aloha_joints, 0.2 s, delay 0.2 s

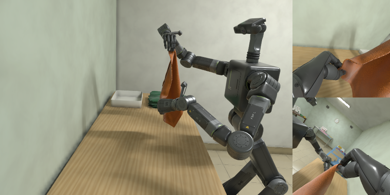R joints 94 38 -50 76 139 -87 -42, 424 -108 575, -10 51 -85, -16 84 52, 0, tips 16 48 121, 16 60 125, 4 55 124, -12 53 122, -28 55 109. L joints 34 40 -38 117 57 -45 66, 458 38 268, -4 -85 -53, -100 7 -4, 0, tips 15 -40 125, 21 -52 126, 6 -49 126, -13 -47 121, -28 -49 109. Torso joints 378. Base. Camera 535 1233 678, 2 -96 -29, -100 -4 5
[0.588, 0.706, -0.670, 2.037, 1.003, -0.790, 1.149, 0.00, 0.015, -0.040, 0.125, 0.021, -0.052, 0.126, 0.006, -0.049, 0.126, -0.013, -0.047, 0.121, -0.028, -0.049, 0.109, 1.641, 0.661, -0.877, 1.333, 2.423, -1.513, -0.741, 0.00, 0.016, 0.048, 0.121, 0.016, 0.060, 0.125, 0.004, 0.055, 0.124, -0.012, 0.053, 0.122, -0.028, 0.055, 0.109, 0.378, 0.000, 0.000, 0.000]

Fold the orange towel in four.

[0.744, 0.812, -0.675, 2.119, 0.966, -1.045, 1.157, 0.00, 0.021, -0.080, 0.101, 0.019, -0.028, 0.114, 0.005, -0.036, 0.118, -0.013, -0.047, 0.121, -0.028, -0.049, 0.109, 1.506, 0.771, -0.838, 1.404, 2.408, -1.491, -0.805, 0.00, 0.020, 0.074, 0.105, 0.019, 0.038, 0.116, 0.004, 0.049, 0.120, -0.012, 0.053, 0.122, -0.028, 0.055, 0.109, 0.378, 0.000, 0.000, 0.000]
